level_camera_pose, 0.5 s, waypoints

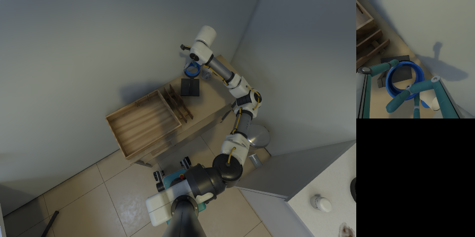R 76 752 660, -15 93 35, 64 -18 75, 95, tips 0 -56 203, -38 -22 122, -52 34 203. Base. Camera 1778, 0 93 36, 100 0 0
R519688415485593535564482575095t500500500i500500500m500500500 B500500500

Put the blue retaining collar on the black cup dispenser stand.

R519691415485593534564482575080t500510500m511487500
